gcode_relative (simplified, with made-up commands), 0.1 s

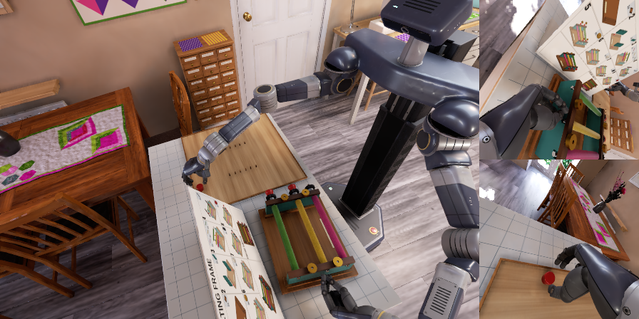R 751 -243 922, 0 0 -100, 84 -54 0, 42, tips 15 18 125, 24 76 125, 7 75 125, -10 40 66, -21 39 59. L 562 308 949, -23 -97 -9, -76 12 64, 0, tips 16 -52 121, 28 -52 124, 4 -46 121, -10 -42 60, -21 -41 54. Base. Camera 805 379 1715, -25 -60 -76, -87 49 -10

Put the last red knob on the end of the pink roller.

T1 G91 G1 X-0.4 Y0.1 Z-7.1 A0.0 B0.0 C0.0 S42.7
